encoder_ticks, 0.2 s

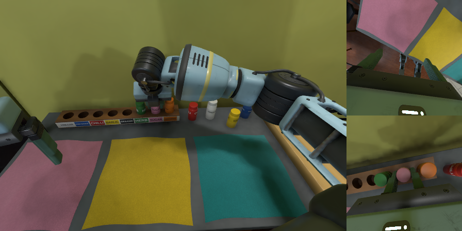R joints 116 22 -80 83 -121 90 -106, 658 -121 62, 40 -11 -91, -27 -96 0, 33. L joints 142 44 -88 116 -71 97 -106, 438 176 179, 0 0 -100, 0 -100 0, 110. Torso joints 318. Base. Head -20 43. Camera 220 -29 424, 69 -25 -68, -35 -94 0
3368,2294,1141,2991,668,3077,845,33,3667,2544,1041,3367,1243,3152,839,110,318,0,0,2048,1818,2537

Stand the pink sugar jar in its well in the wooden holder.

3363,2294,1138,2990,664,3071,847,27,3667,2544,1041,3366,1243,3152,839,110,318,0,0,2048,1819,2539
